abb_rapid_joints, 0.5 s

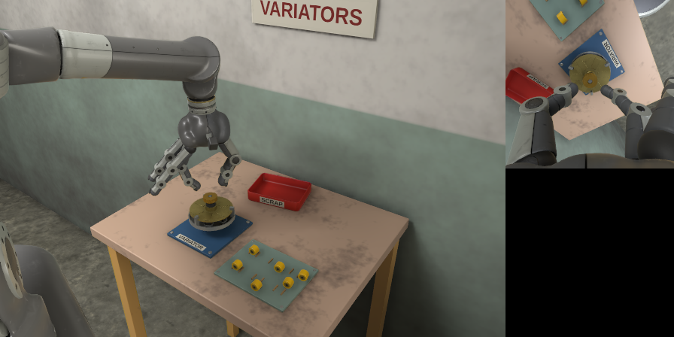R joints -81 76 -75 87 47 91 173, 543 391 142, 0 0 -100, -93 38 0, 40, tips 0 -33 176, 30 125 157, 0 30 178, -30 125 157. Torso joints 879. Camera 127 -366 665, 50 70 -50, 80 -59 -3
MoveAbsJ [-81.0,75.8,-75.3,86.7,47.4,91.4,173.0], vmax, fine, tool0;
g_MoveTo 40.4;
Set_thumb [0.0,-33.3,176.1];
Set_index [30.3,124.8,156.7];
Set_middle [0.0,30.5,178.2];
Set_ring [-30.3,124.9,156.6];
Set_torso [879.3];

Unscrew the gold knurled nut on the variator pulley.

MoveAbsJ [-81.1,78.4,-75.1,86.8,50.3,90.8,172.4], vmax, fine, tool0;
g_MoveTo 41.0;
Set_thumb [0.0,-33.5,176.5];
Set_index [30.3,125.0,156.5];
Set_middle [0.0,30.9,178.3];
Set_ring [-30.3,124.5,157.1];
